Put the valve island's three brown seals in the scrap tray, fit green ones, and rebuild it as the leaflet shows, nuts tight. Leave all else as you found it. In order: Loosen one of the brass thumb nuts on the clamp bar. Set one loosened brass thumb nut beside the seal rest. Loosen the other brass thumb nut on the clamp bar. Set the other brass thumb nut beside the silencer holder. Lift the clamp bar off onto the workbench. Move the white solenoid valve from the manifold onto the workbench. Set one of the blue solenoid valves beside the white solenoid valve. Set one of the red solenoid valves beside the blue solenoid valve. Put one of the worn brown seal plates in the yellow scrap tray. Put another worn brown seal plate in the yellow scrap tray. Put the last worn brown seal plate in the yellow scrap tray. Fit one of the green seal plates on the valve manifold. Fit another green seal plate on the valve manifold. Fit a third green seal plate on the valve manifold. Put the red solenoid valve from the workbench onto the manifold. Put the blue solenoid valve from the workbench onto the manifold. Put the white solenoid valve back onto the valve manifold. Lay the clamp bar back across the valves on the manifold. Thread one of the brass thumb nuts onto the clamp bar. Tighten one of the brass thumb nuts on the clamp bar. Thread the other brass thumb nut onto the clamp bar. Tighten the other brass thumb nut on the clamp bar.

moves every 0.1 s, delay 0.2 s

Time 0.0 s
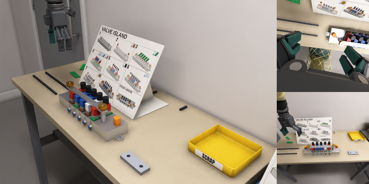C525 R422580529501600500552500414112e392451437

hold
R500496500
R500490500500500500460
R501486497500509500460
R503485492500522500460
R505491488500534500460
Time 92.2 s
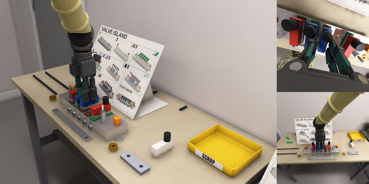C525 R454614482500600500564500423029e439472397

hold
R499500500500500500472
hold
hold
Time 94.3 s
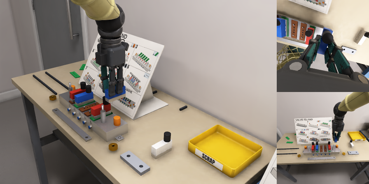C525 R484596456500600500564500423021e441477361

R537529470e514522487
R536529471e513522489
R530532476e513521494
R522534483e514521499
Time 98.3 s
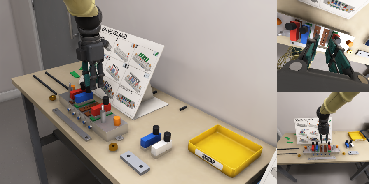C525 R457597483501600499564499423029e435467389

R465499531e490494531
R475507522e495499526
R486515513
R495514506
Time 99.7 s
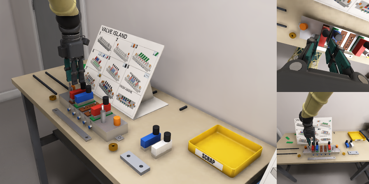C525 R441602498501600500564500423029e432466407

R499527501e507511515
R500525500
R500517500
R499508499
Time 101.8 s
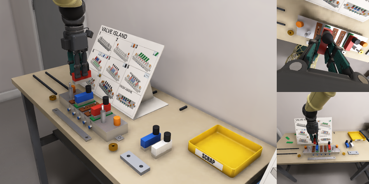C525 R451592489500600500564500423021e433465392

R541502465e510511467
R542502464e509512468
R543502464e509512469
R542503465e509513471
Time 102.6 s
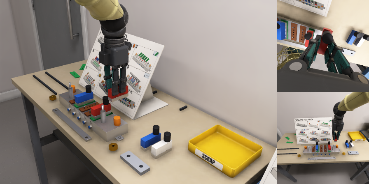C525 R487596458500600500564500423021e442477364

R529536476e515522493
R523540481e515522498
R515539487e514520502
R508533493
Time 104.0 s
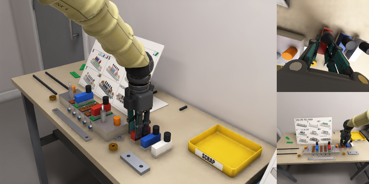C525 R501625445500600499564499423021e453493364

R500500501
hold
hold
hold
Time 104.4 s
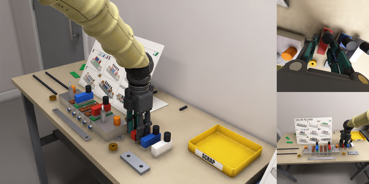C525 R501626445500600499564499423037e453493365

R499492500
R499483500e495495491
R499473500
R499466501500500500540
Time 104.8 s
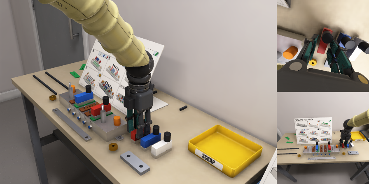C525 R501622445500600500564499423037e452491363

R494458506500502500540
R486456513500506500540e484478497
R475466523500517500540
R466481531500529501540
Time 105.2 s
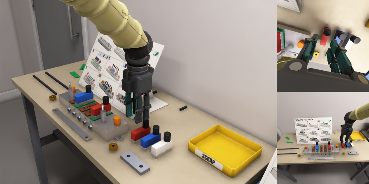C525 R499605448501600500561500420037e446483360

R461492536499533501540e481470543
R460496537499532500540e481473545
R460498536500530500526
R459498536501530501500
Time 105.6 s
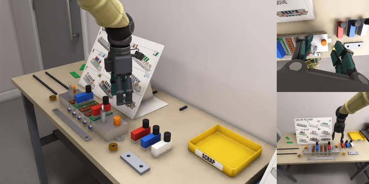C525 R483600463501600499519499402082e438470377

R460498537501531501500
R460498537500531501500e472480549
R460498536500530500500e470483548
R460498536500530500500e467484547
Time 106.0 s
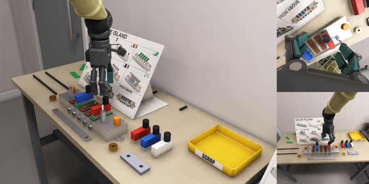C525 R466599479501600500473500404088e426460399

R460498536500530501500e465486547
R462500535501529501500e465490545
R470508527501523500500e474497538
R480517518500516500500e487503531
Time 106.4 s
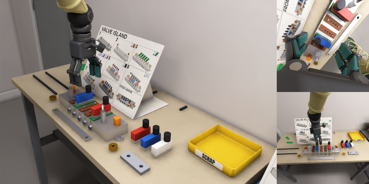C525 R449599494501600499433500426088e411454421

R490520509500508501500e498507522
R497517503e504507511
R499509500e505504503
R500503500
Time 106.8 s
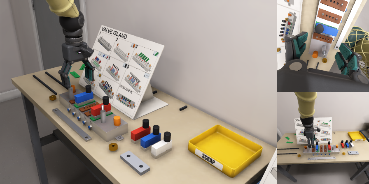C525 R443606500500600499423500436088e408456431

R500500500
hold
R500501500
R499507500
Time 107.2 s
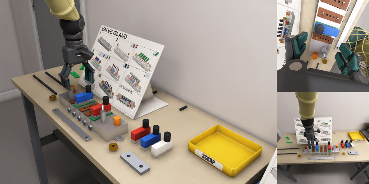C525 R443607500500600500423500436088e408456431

R499514500
R500522500
R500527500
R499525500
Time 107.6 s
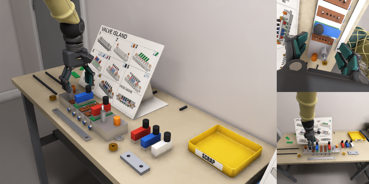C525 R443613500500600500423500436088e410459435

R499521500e507511511
R499515500e506508507
R500510500e504505505
R500505500
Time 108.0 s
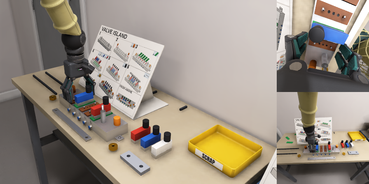C525 R443622499500600499423500436088e413464440

hold
hold
R500499500500500500460
R500500500500500500460
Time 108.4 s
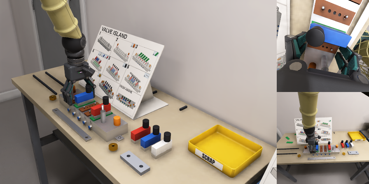C525 R443624499500600500423500436088e414465441

R500500500500500500460
R500500500500500500490
R500500500500500500490
R500500500500500500490
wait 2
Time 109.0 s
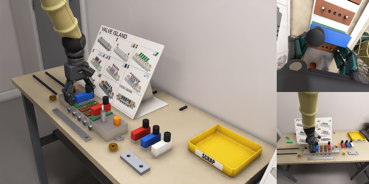C525 R443624499500600500423500436081e414465441

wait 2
R499486500
R499471500
R499457500e487478474
R502451499e487478469
R515460492500500500500e496484468
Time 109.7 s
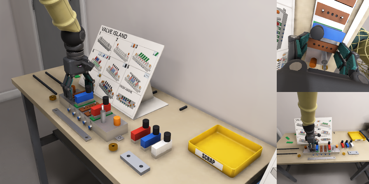C525 R443613499501600500423500436081e410459435

R530474485e509494471
R541489479e519502474
R546498476e524507477
R547503475e525510480
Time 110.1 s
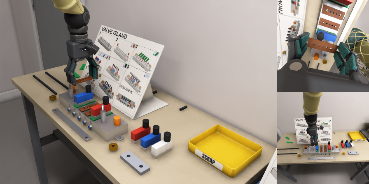C525 R454600493500600500423500436081e412455422

R547503475e523511481
R547503475e522511481
R547502475e522512481
R547502475e521513481
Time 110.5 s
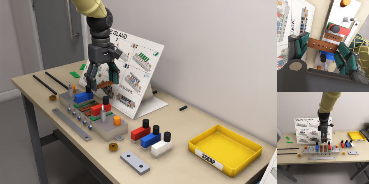C525 R474601482500600500423500436081e423460412

R547502475e520514482
R547502475e521515482
R547502475
R547503475
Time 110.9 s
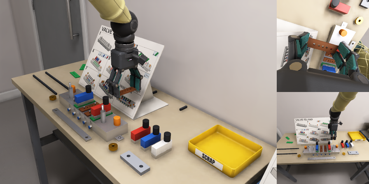C525 R495602471500600500423500436081e433466403

R546504475
R547504475e521520484
R547504476e521522484
R547504476e520522487
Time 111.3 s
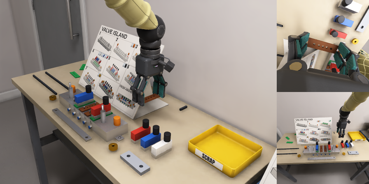C525 R515603459500600500423500436081e442475396

R547504477e519523489
R548504477
R548505477
R548504477
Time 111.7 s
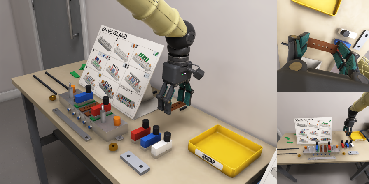C525 R536605448500600500423500436081e451485391

R547504478
R545504479e518531496
R541506481
R529513487
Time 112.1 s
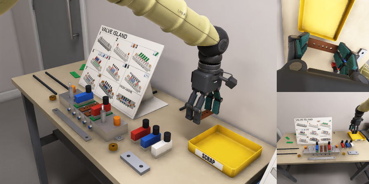C525 R557607438500600499423499436081e459499389

R515518494
R505514499
R500507501
hold
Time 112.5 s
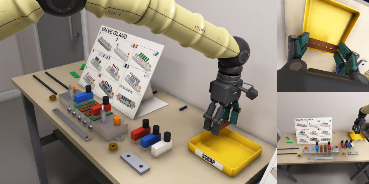C525 R565614434500600499423500436081e464508390

hold
hold
R496507501501502500500
R493515501501504500500
R495527500500503500500
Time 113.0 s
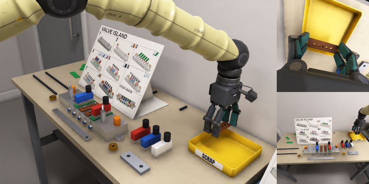C525 R565614434501600500423500436081e464508390

R498534500e507517502
R500533501e507518501
R500524500
R499516500
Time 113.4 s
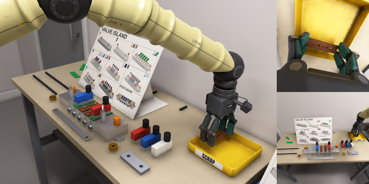C525 R563627434500600500421500439081e466514391

R499509501
R499505500
hold
R499505500
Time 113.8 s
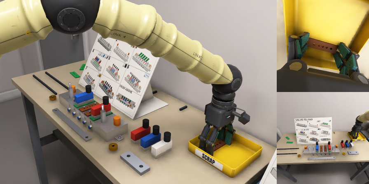C525 R564632434501600499421500439081e467516392

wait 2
R499503500
R499501500501500500514
R499500500500500500509
hold
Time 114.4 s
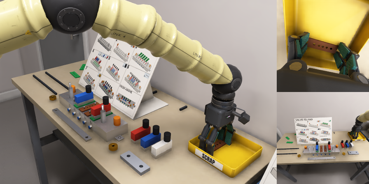C525 R564632434500600500421500439087e467516392

hold
hold
hold
hold
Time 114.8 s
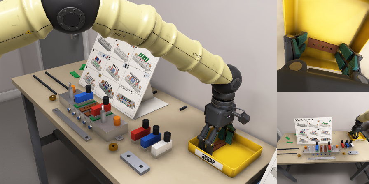C525 R563632434500600499421500439090e467516392

R499494501
R499488501
R500480500
R497475501500500500503
R485470507
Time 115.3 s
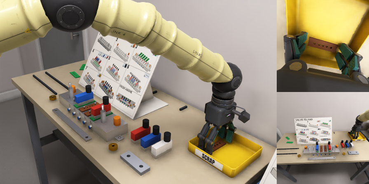C525 R563629434500600500421500439090e466513391

R470470514e484465494
R458474520500499500495
R452482523
R450487523
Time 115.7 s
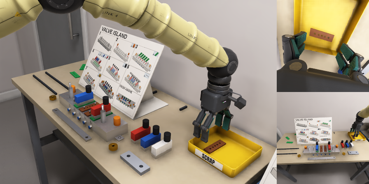C525 R555617438501600500421501439093e460499390

R450488523
R449487523e478470505
R449486523500499501500e478472505
R449487523e478472508
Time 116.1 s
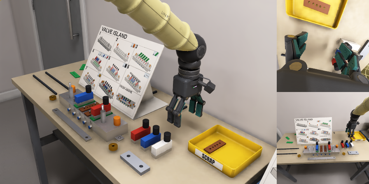C525 R534612448501600500421501438088e450484392

R450487523e477473510
R450488523e477475510
R449488523e476477511
R450490522500499501500e476478513
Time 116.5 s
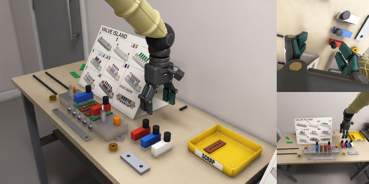C525 R512606458501600500422501438088e439472397

R449492523e476480514
R449495524e477482516
R449496523e477484517
R449497523e477485517
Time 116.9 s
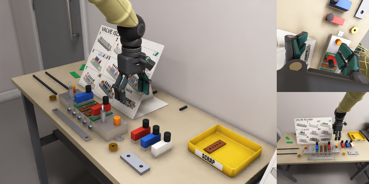C525 R491602468501600500422501437088e428462403

R449496523500499501500e477486517
R450497522e477487517
R455499520e479490517
R467508515e488497517
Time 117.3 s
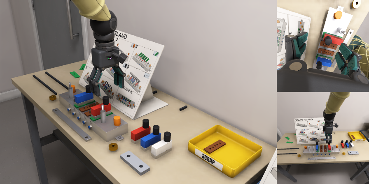C525 R469601478501600500423501437088e417456412

R480515510e498503515
R492516504e504505510
R498510501e505504505
R499504500e504503501
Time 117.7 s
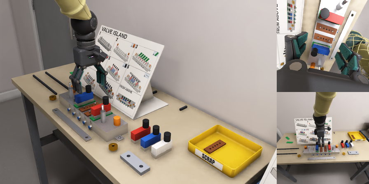C525 R456605484501600500423500436088e414456419

Re502501499
hold
hold
hold
